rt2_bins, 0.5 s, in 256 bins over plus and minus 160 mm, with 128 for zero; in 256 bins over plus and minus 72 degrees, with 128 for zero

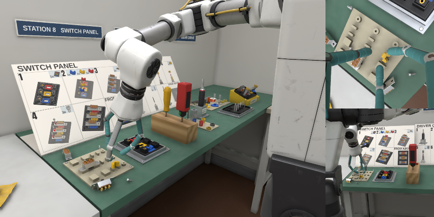R 456 -63 61, 38 -5 -92, -92 11 -38, 34, tips 0 -23 200, 20 11 200, -20 11 200. Camera 32 340 377, 52 -80 -30, -83 -55 4

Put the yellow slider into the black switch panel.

0 126 129 125 124 103 129 206 128 128 128 128 128 128 128 128 128
